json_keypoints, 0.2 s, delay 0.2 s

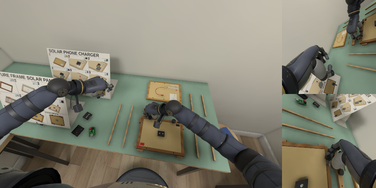R 455 -11 34, -1 0 -100, 54 84 0, 15, tips 7 31 124, 20 59 125, 2 62 126, -10 42 62, -21 40 56. L 493 231 190, 33 -9 -94, -57 78 -27, 10, tips 18 -29 106, 18 -65 107, 7 -43 74, -10 -40 66, -21 -39 59. Base. Camera 124 9 678, 62 6 -79, 10 -99 0
{"right": {"points": [456.0, -10.7, 153.9, 445.6, -25.3, 34.0, 464.5, 4.1, 33.9], "thumb": [6.7, 30.8, 123.6], "index": [20.0, 59.5, 124.7], "middle": [2.3, 62.1, 125.9], "ring": [-9.9, 42.0, 61.6], "little": [-21.2, 40.4, 55.5]}, "left": {"points": [454.0, 242.0, 302.7, 484.8, 243.1, 185.8, 502.0, 219.7, 194.0], "thumb": [17.6, -28.6, 106.4], "index": [17.7, -64.6, 107.4], "middle": [6.7, -43.1, 73.9], "ring": [-9.9, -39.9, 66.0], "little": [-21.5, -38.7, 59.4]}, "base": [0.0, 0.0, 0.000]}

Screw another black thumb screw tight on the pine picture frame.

{"right": {"points": [458.8, -12.9, 154.2, 447.0, -30.2, 34.3, 469.6, 4.2, 34.2], "thumb": [23.5, 27.2, 124.0], "index": [20.7, 67.3, 125.3], "middle": [-1.7, 62.2, 125.3], "ring": [-9.9, 42.0, 61.8], "little": [-20.8, 40.5, 55.5]}, "left": {"points": [454.6, 241.3, 302.6, 485.4, 242.5, 185.6, 502.5, 219.2, 193.8], "thumb": [17.6, -27.9, 105.9], "index": [17.7, -64.6, 107.3], "middle": [6.6, -43.9, 73.4], "ring": [-9.9, -40.4, 65.4], "little": [-21.1, -39.2, 59.2]}, "base": [0.1, 0.0, 0.000]}
